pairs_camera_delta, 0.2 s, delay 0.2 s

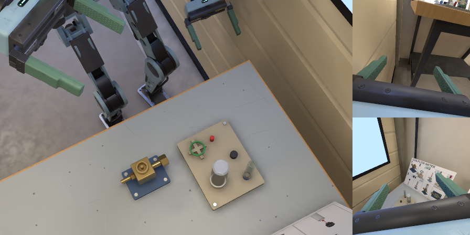R -106 -85 571, 88 47 7, -36 76 -54, 110. L 119 -226 1228, 37 92 -8, -93 37 -8, 110. Camera 1789, -3 -38 -92

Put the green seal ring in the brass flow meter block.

R: position x=+13 y=+57 z=+89 rotation rx=+16.8 ry=-12.9 rz=+15.7 | L: position x=+0 y=+0 z=+0
